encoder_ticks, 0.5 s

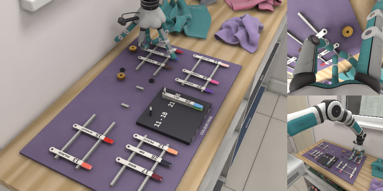R joints 22 70 61 0 49 73, 687 -253 38, -1 0 -100, -9 -100 0, 23, tips 0 -19 133, 109 -35 132, 12 16 133, -12 16 132, -110 -35 132. Torso joints 753. Base. Camera 301 686 713, 30 -68 -67, -92 -40 1
2299,2839,2747,2048,2608,2878,23,0,-19,133,109,-35,132,12,16,133,-12,16,132,-110,-35,132,753,0,0,2048

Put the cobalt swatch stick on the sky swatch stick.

2298,2848,2744,2048,2599,2879,24,0,-19,133,113,-36,129,11,15,133,-12,17,133,-113,-36,129,753,0,0,2048
